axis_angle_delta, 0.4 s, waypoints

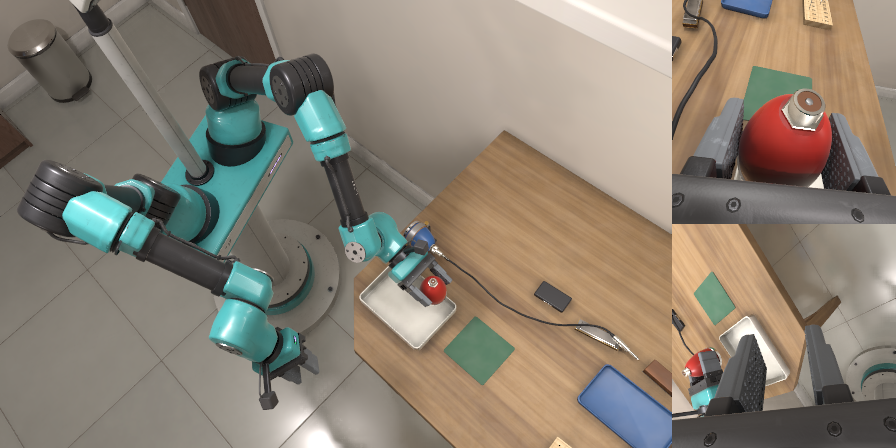R 607 -431 281, 49 4 -87, -65 -65 -39, 34. L 764 -131 137, 88 -31 -35, -32 -95 2, 60. Camera 952 -580 1396, -33 36 -87, 89 42 -16

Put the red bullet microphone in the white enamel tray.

right position: -5.7 -3.9 0.7; rotation: -0.03 -0.82 -0.57 6.1
left position: -2.3 -2.8 -4.8; rotation: 0.48 -0.25 -0.84 0.9; gripper: 5.0
